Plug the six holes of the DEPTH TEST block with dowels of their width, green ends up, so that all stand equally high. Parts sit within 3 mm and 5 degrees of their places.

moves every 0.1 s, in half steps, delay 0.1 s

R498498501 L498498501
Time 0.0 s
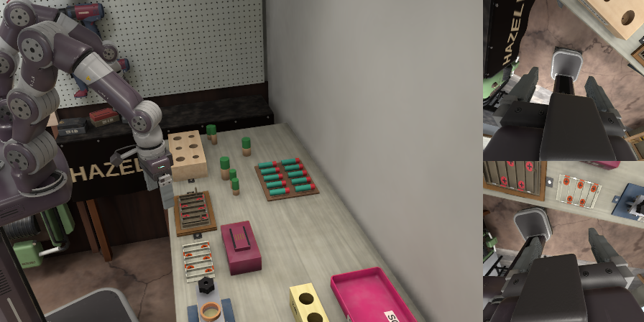C531 R437659470500600500555500416094e386556483 L383653598500600500555500416094e328556580

B503498497
B511493489
B521485477
B531478466
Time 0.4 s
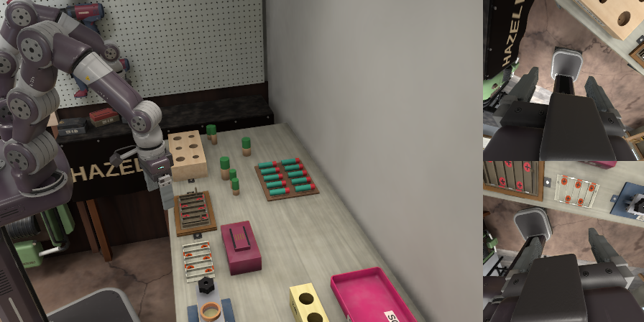C531 R439658466500600500552500415094e390556480 L389653596500600499552499415094e335556579

B540471457
R507504497 L507502497 B547467450
B551463444
B552461442
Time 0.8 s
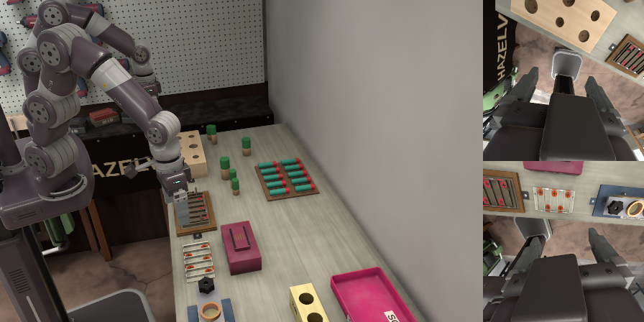C531 R455659447500600500540500408094e406556468 L423653583500600499540500408094e366556574

B552461442
B551463444
B546466449
B539472457
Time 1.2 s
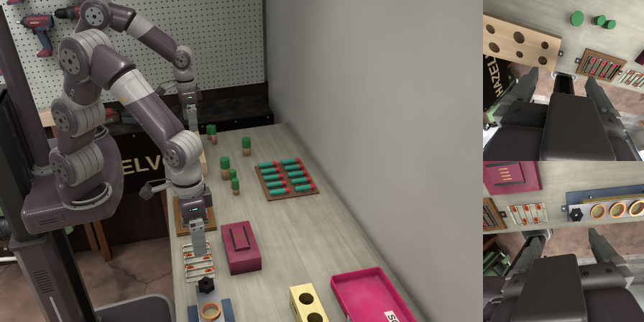C531 R467659422499600500524501403094e422556452 L458653561499600500524500403094e399556562

B531478465
B522485476
B511492488
hold
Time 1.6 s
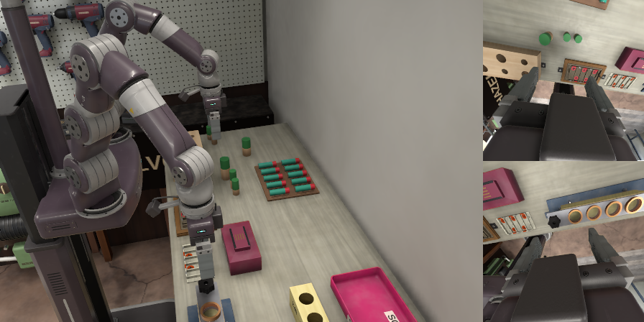C531 R471659410500600500517501401094e428556443 L473653550499600500517500401094e414556555

hold
hold
hold
hold
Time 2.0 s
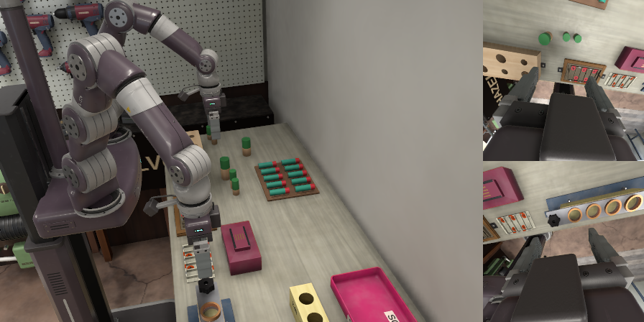C531 R470659411500600500517500401094e429556443 L472653550500600500517500401094e414556555

hold
hold
hold
L497510510500500500463
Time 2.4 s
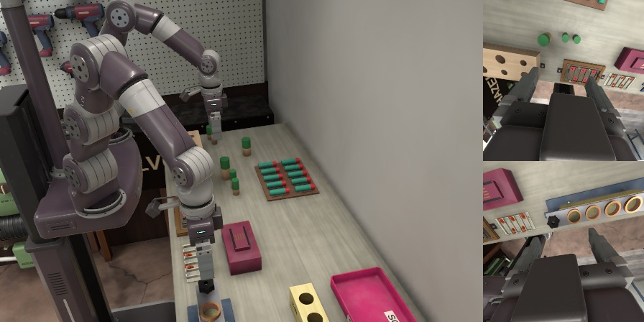C531 R471659411500600500517500401094e429556443 L472653550500600500517500401094e414556555

L501524519
L505546533
L505566545
L507578553499498498500
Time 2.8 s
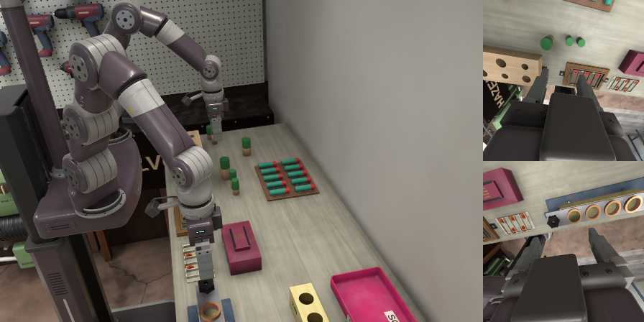C531 R471659411500600500517500401094e429556443 L473663556499600500517500401057e420560557

L507580555
L507582553
L505578545
L502560532
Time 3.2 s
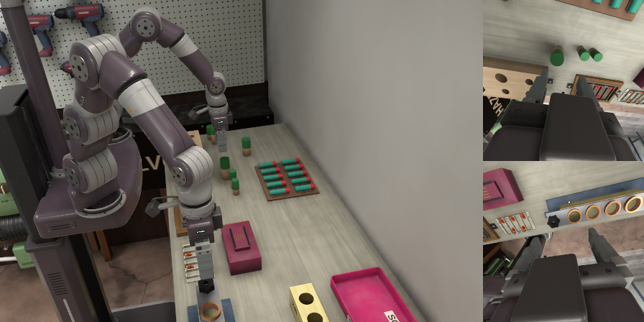C531 R471659411500600500517500401094e429556443 L475680567499600499518499402057e431568563

L501538519
L497518510502498499500
hold
hold
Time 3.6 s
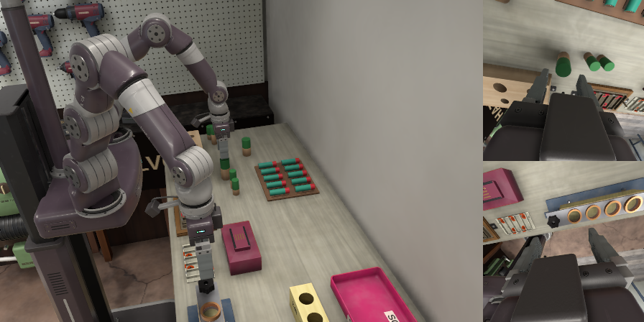C531 R471659411500600500517500401094e429556443 L475685569500600500519500402057e434571564

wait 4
L496498501
hold
hold
L498498501
hold
L498504501
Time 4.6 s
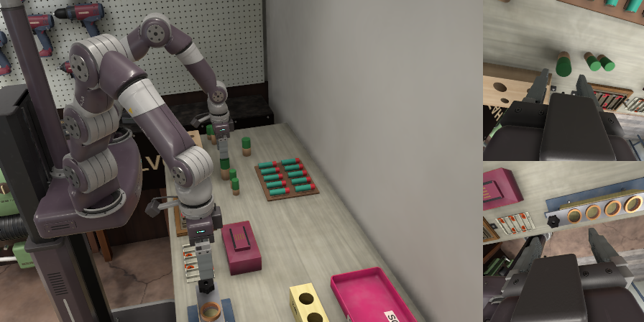C531 R471659411500600500517500401094e429556443 L475685569500600500519500402057e433571564

L499516503
L500532504
L500546504
L499546503
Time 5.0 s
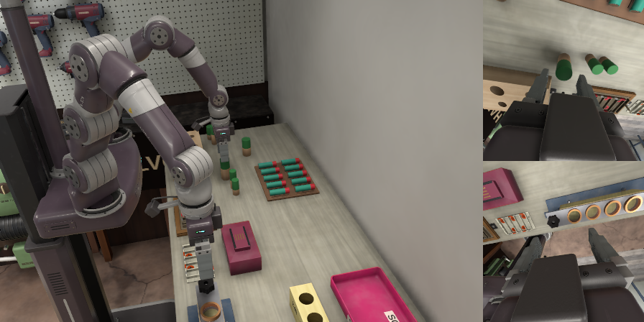C531 R471659411500600500517500401094e429556443 L475691569500600500519500402057e437575565

L498538501
L498522501
L498510501
hold
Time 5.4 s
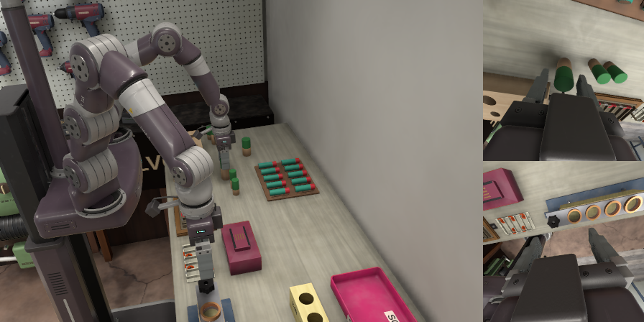C531 R471659411500600500517500401094e429556443 L475697569500600500519500402057e440579565

hold
L496498501500500500460
L496498501500500500460
L498498501500500500460
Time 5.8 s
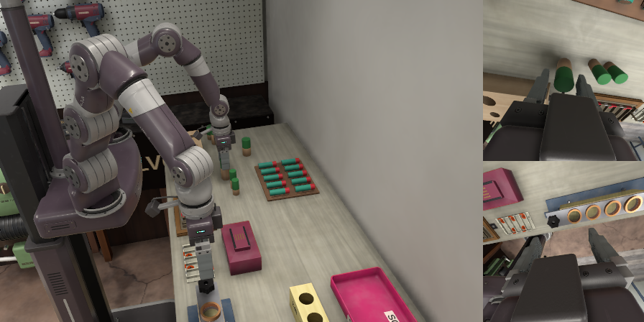C531 R471659411500600500517500401094e429556443 L475697570500600500519500402034e440579565

L498498501499500498490
L498498501499500498490
L498498501500500500490
L498498501
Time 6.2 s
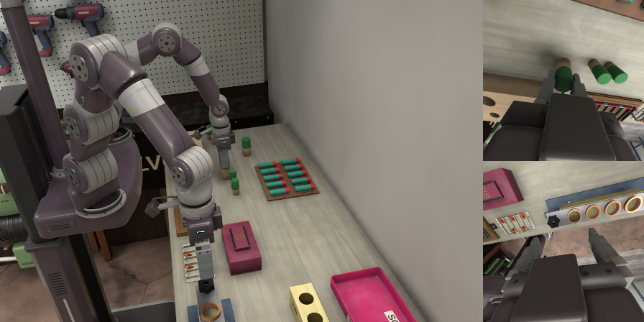C531 R471659411500600500517500401094e429556443 L475697569500600500519500402034e440578565

hold
hold
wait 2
L498482501
L498462501
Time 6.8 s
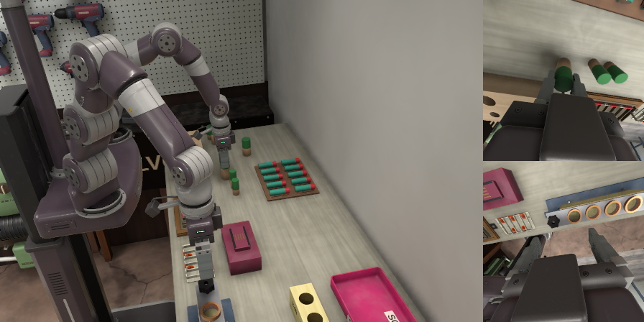C531 R471659411500600500517500401094e429556443 L475696569500600500519500402034e439578565

L495434504
L492412507
L482400518
L468404532
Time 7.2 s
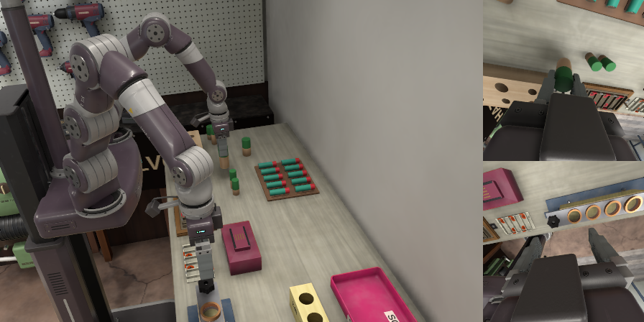C531 R471659411500600500517500401094e429556443 L474679571501600500519500402034e429567565

L453422549
L440444565
L429468576
L425486580
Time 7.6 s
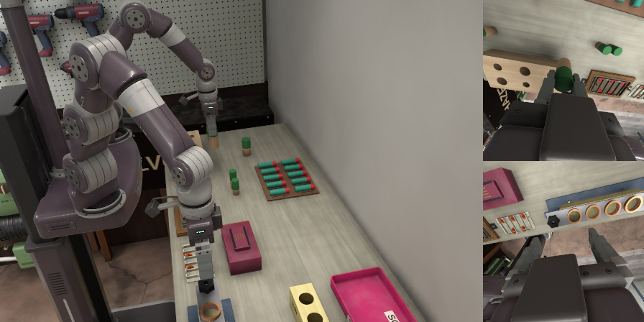C531 R471659411500600500517500401094e429556443 L463667583501600499519499402034e416559569

L423500583
L425510582
L429526576
L438538566
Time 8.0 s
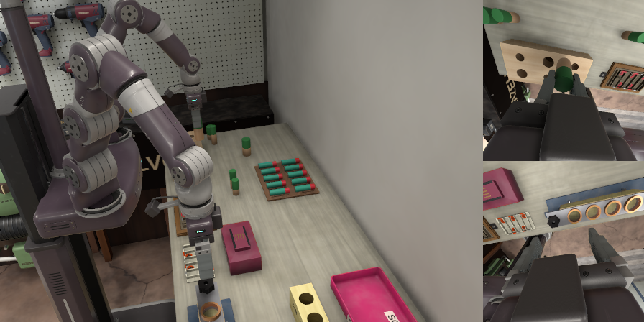C531 R470659411500600500517500401094e429556443 L448669600501600499519499402034e410558575

L459542542
L480538521
L492522507
hold
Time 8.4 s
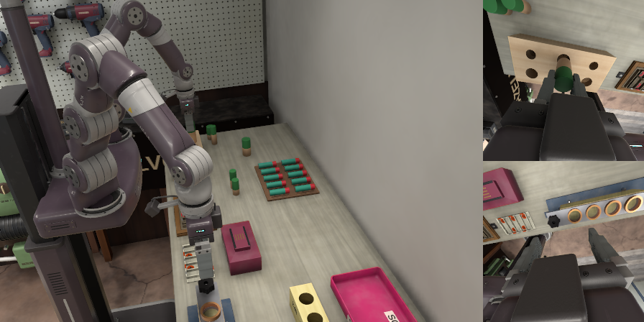C531 R471659411500600500517500401094e429556443 L443677606500600500519500402034e412561581

L497500499
hold
hold
L499506503
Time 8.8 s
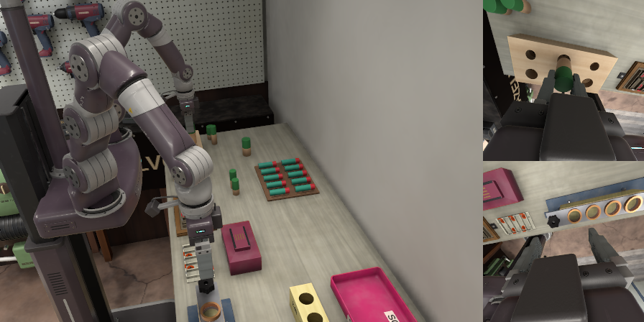C531 R470659411500600500517500401094e429556443 L443677606500600500519500402034e412562581

L499514503
L499520503
L498524501
L498534501
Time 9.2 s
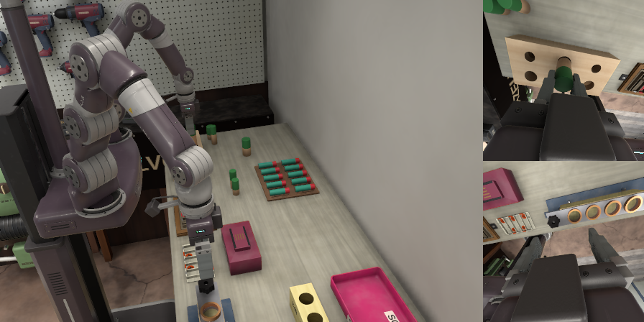C531 R471659411500600500517500401094e429556443 L443681606500600500519500402034e414564583

L498542501
L498548501
L498544501
L498532501
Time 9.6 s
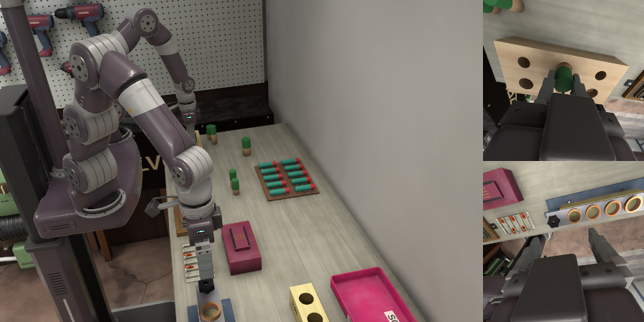C531 R471659411500600500517500401094e429556443 L443691606500600500519500402034e419570587

L498518501
L498506501
hold
hold
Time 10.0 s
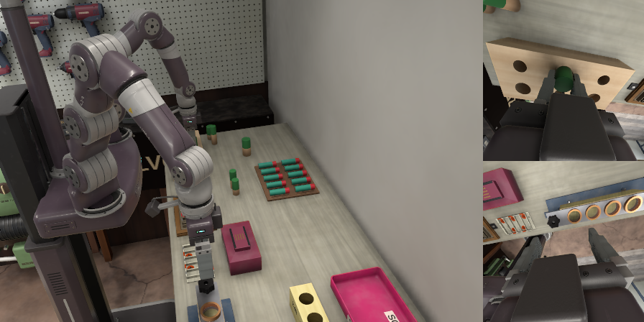C531 R471659411500600500517500401094e429556443 L443693606500600500519500402034e421571588

hold
L498500501
hold
hold
hold
L498498501
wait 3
L498498501500500500523
hold
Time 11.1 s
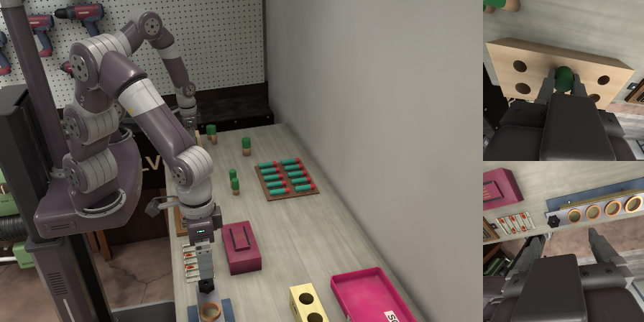C531 R471659411500600500517500401094e429556443 L443693606500600500519500402052e421571588

hold
hold
L497496499
L497484499
L497466499
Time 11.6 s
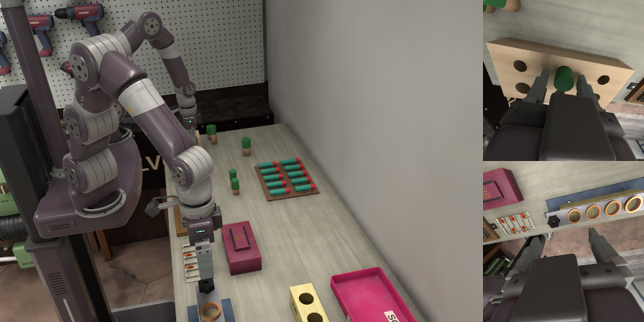C531 R471659411500600500517500401094e429556443 L443692606500600500519500402057e420570587

L502438495
L507424484500504500490
L519440467500514500500
L528468452500522500500
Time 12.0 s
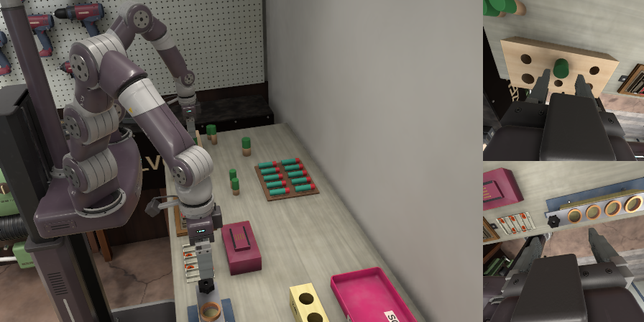C531 R470659411500600500517500401094e429556443 L445679602500600500515500401047e414563580

L534488445498530501500
L536498445498536501500
L536500445498538501500
L535500443500538500500
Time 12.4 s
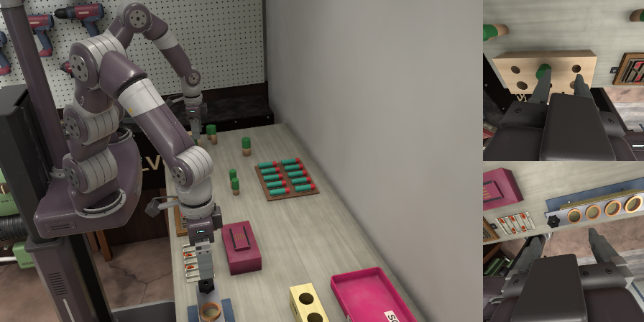C531 R471659411500600500517500401094e429556443 L453677591499600500491500400047e417562574

L535500443499538498500
L535500443497538499500
L536498445497538499500
L536500445497538499500
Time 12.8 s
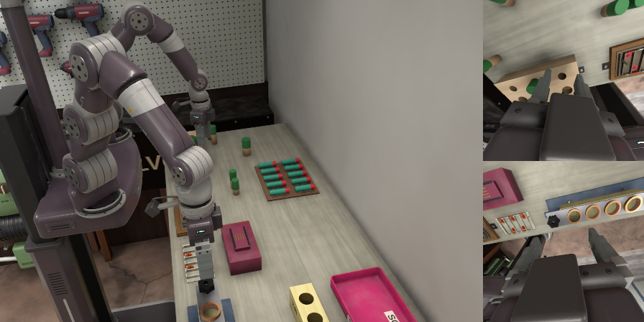C531 R471659411500600500517500401094e429556443 L460677579500600500464500407047e421563568

L538500444499538498500
L535500443500538500500
L535498443500538500500
L535498443497538499500
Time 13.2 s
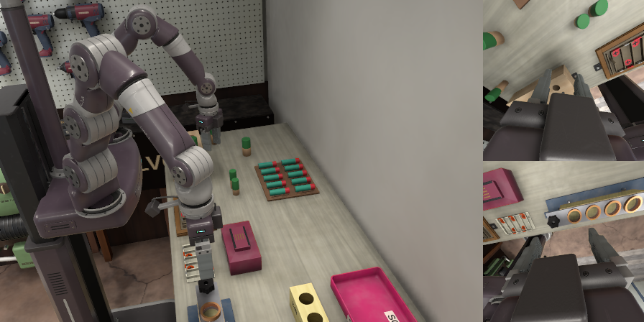C531 R471659411500600500517500401094e429556443 L468677567499600501441500420047e425565562

L536500445497536499500
L536500445497536499500
L536500445499538498500
L534500445500538500500
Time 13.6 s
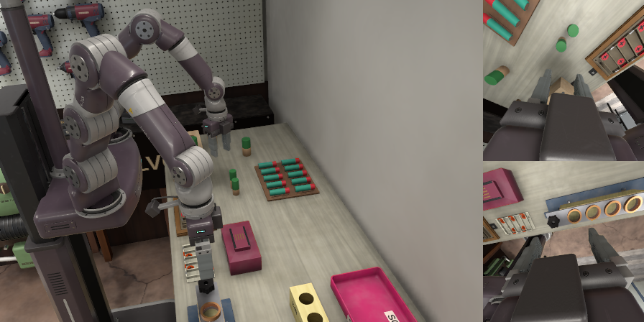C531 R471659411500600500517500401094e429556443 L476678555500600500421500438047e430567557

L534502445500536500500
L533510448497532499500
L527538459497520499500
L518562471
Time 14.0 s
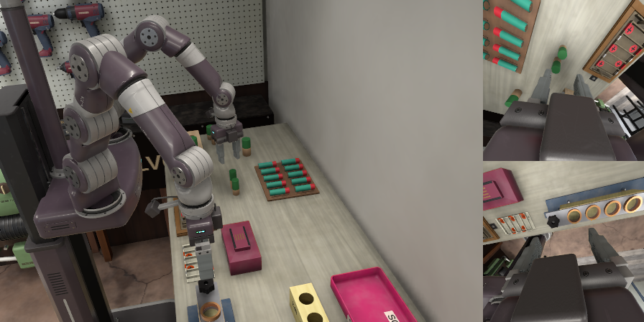C531 R471659411500600500517500401094e429556443 L483681544499600500410500457047e436572551

L509562485
L501544497
L497522503
hold
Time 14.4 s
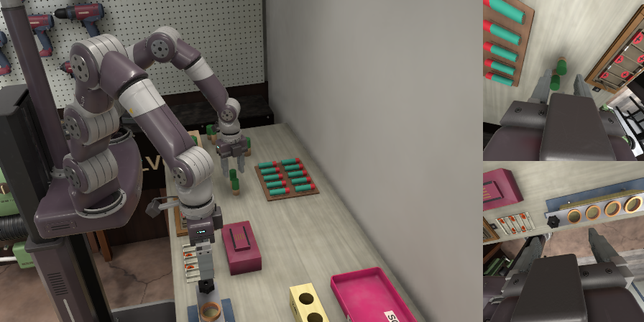C531 R471659411500600500517500401094e429556443 L484691543499600500410499457047e441578549

hold
hold
L500512504
L500526506
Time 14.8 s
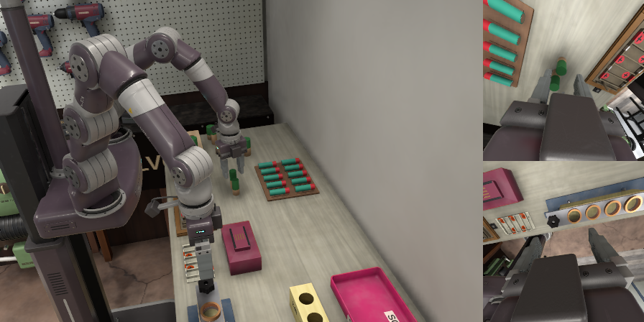C531 R471659411500600500517500401094e429556443 L484692543500600500410500457047e441579549

L500540506
L500546504
L499542503
L498532501
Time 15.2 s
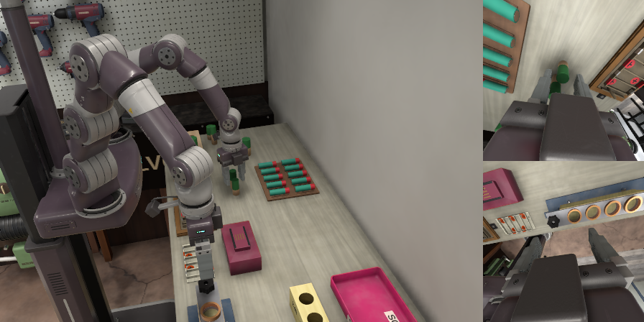C531 R471659411500600500517500401094e429556443 L485701544499600500410499457047e446585549

L498516501
L498504501
hold
L496498501500500500460
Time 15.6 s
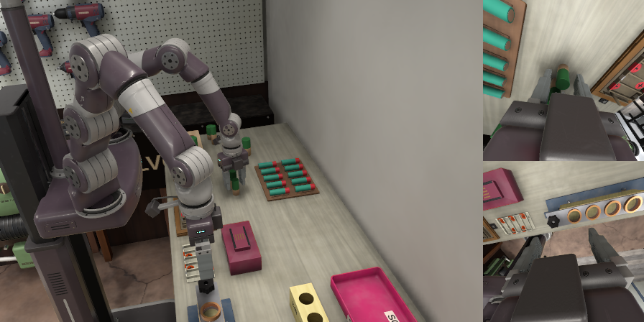C531 R471659411500600500517500401094e429556443 L485703543500600500410500457047e447587549

L499498503500500500460
L499498503500500500468
hold
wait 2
L498480501
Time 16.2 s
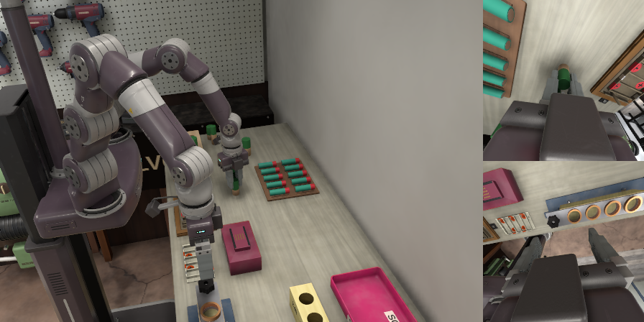C531 R471659411500600500517500401094e429556443 L485703544499600500410499457023e447587549

L498458501
L496426501
L494400502
L494386507500500500500
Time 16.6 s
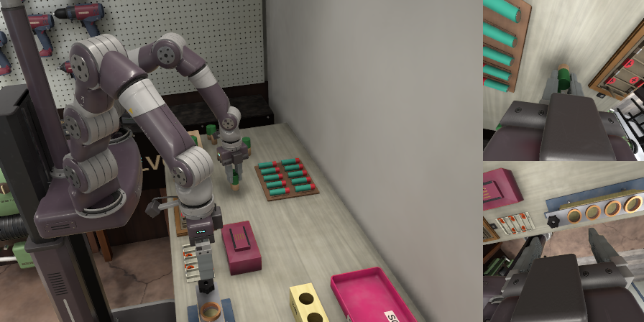C531 R471659411500600500517500401094e429556443 L485692544500600500410500457023e440577550

L489392515500498500500
L475424540501488502500
L463460564501476502500
L457484580500466500500
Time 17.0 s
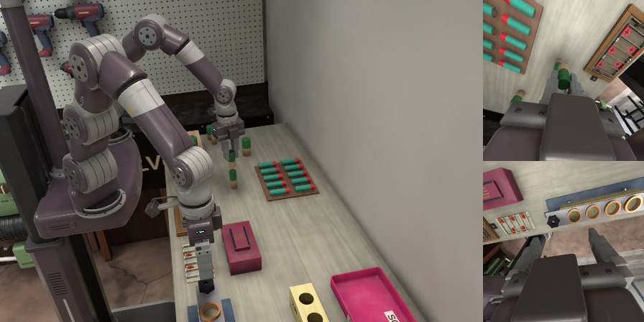C531 R470659411500600500517500401094e429556443 L481674549500600500412500452023e430567555

L454496583500462500500
L452500584501460502500
L451500582501460502500
L451498582501460502500
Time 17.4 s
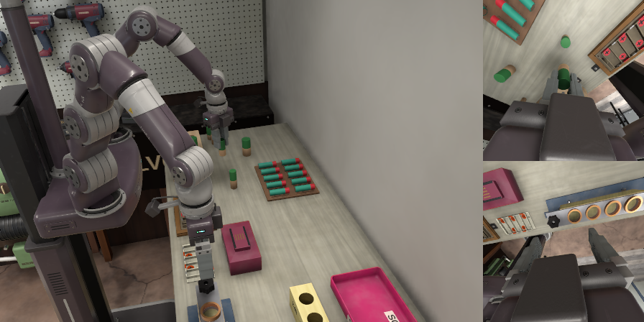C531 R471659411500600500517500401094e429556443 L473673566500600499429500430023e424563563

L452500584503460501500
L452500584503460501500
L452500584502460499500
L454498583500460500500
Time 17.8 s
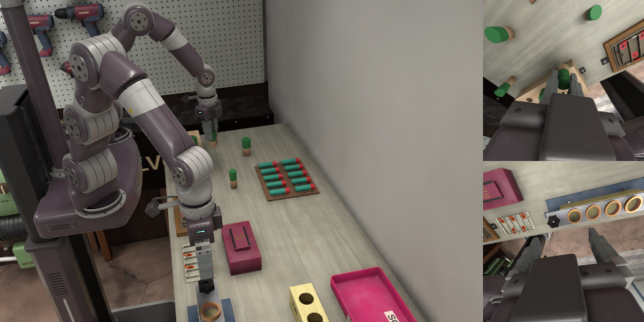C531 R471659411500600500517500401094e429556443 L463673583500600499451500413023e419562570

L451500582501460502500
L451500582503460501500
L451500582503460501500
L454498583501460502500
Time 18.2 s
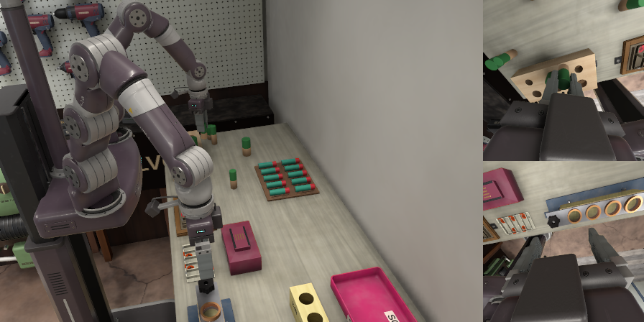C531 R471659411500600500517500401094e429556443 L454673600501600499478499402023e414561578

L454500583501460502500
L451500582503460501500
L453502582503462501500
L457520576502470499500
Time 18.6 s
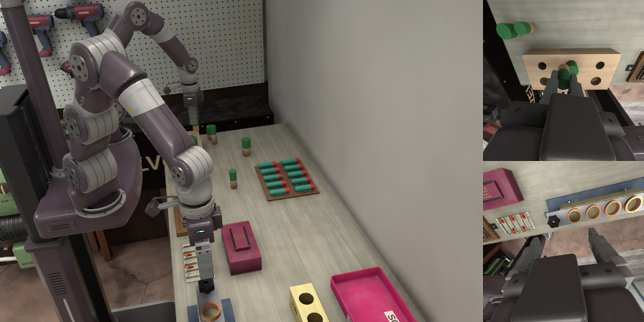C531 R471659411500600500517500401094e429556443 L445673617500600499506499400023e411563586

L465542562502482499500
L479550539503490501500
L492544516
L497526503
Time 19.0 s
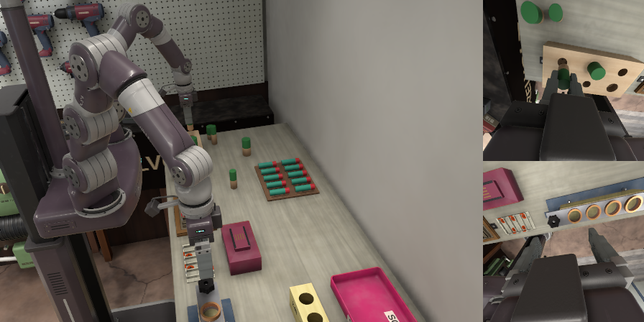C531 R470659411500600500517500401094e429556443 L439681627500600500519500402023e413568594

L497508499
hold
hold
L497506499
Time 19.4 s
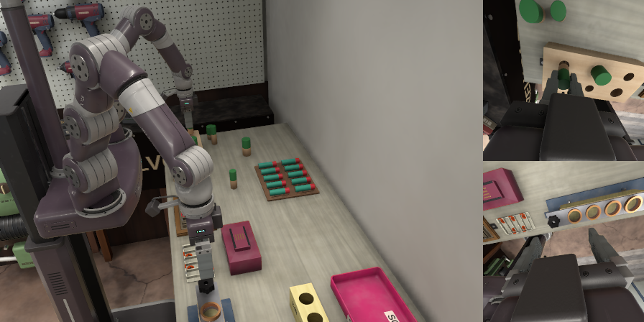C531 R471659411500600500517500401094e429556443 L439683627500600500519500402023e413569595

L497512499
L497518499
L497524499
L498530501
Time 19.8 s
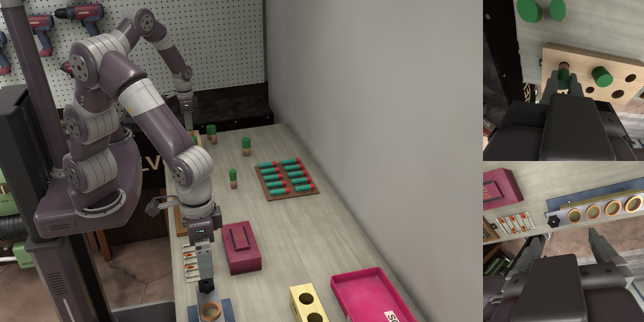C531 R471659411500600500517500401094e429556443 L439686627500600500519500402023e414571596

L498534501
L497528499
L497518499
hold
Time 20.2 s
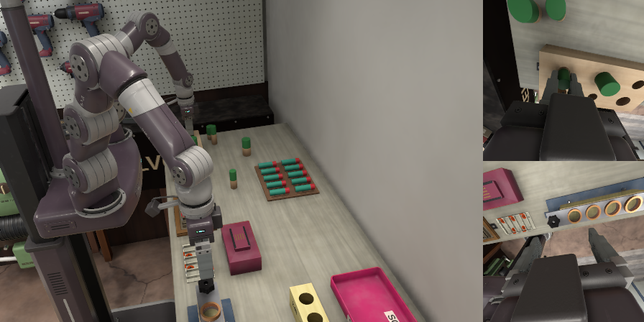C531 R471659411500600500517500401094e429556443 L439693627500600500519500402023e416575599

hold
hold
L498502501500500500523
hold
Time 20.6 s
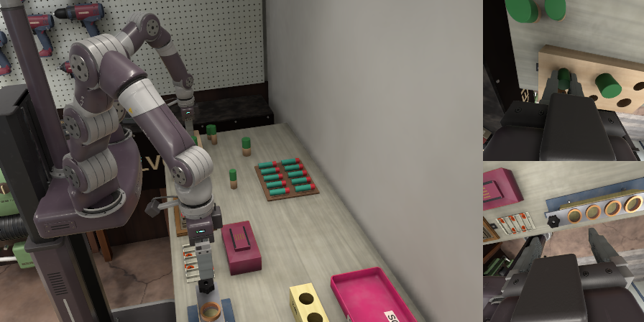C531 R471659411500600500517500401094e429556443 L439693627500600500519500402029e416575599

hold
hold
L497490499
L499476498
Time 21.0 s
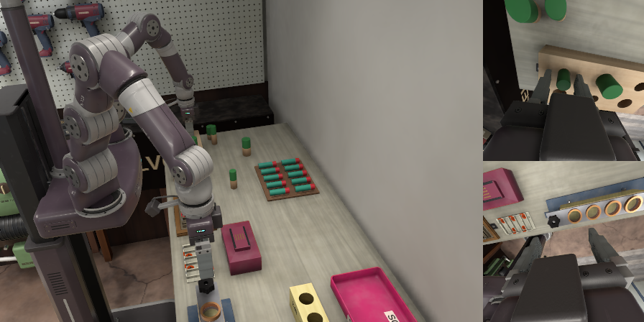C531 R471659411500600500517500401094e429556443 L439693627500600500519500402046e416575599

L511456496
L530436490
L553434483499500498511
L577448477
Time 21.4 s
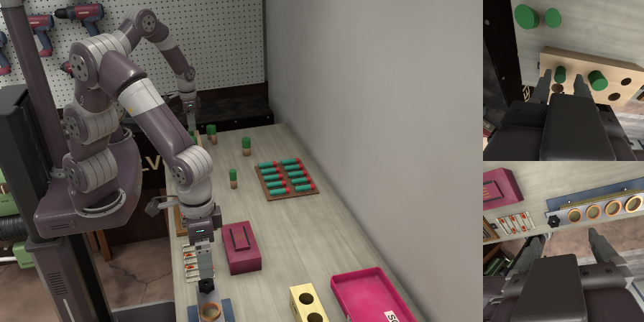C531 R470659411500600500517500401094e429556443 L445682625500600501519501402057e416569593

L593470473500500496500
L598486471500500494500
L601494472499500492500
L603498471499500492500
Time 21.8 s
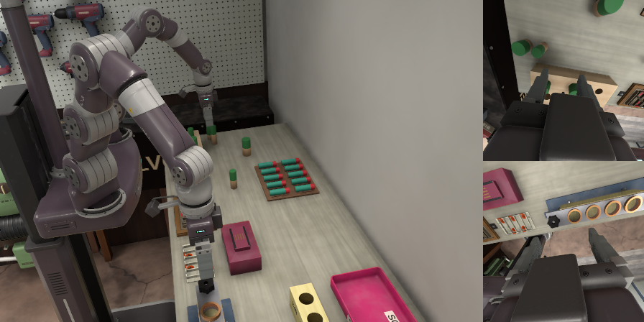C531 R471659411500600500517500401094e429556443 L465677619503600501519500402057e424570589

L603502471501500491500
L600506470501500491500
L596518472501500491500
L589536475501500491500
